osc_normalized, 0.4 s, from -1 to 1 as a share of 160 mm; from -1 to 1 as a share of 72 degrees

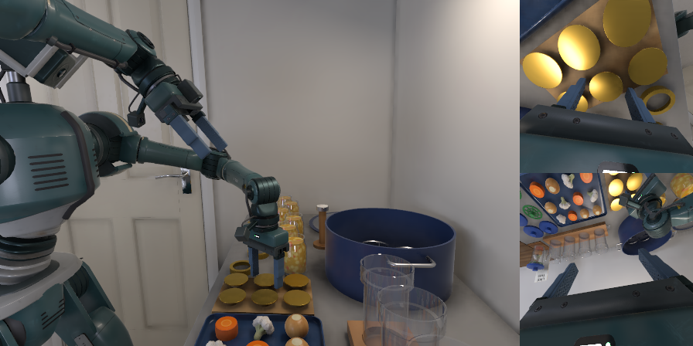R 441 -42 353, 62 2 -79, -4 100 0, 110. L 506 105 30, -1 -1 -100, -77 64 0, 72. Base. Camera 603 -557 392, -15 97 -17, 99 15 -4

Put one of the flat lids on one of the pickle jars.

[0.000, 0.000, 0.000, 0.000, 0.000, 0.000, -1.00, 0.000, 0.000, 0.000, 0.000, 0.000, 0.000, 0.11, 0.000, 0.000, 0.000]
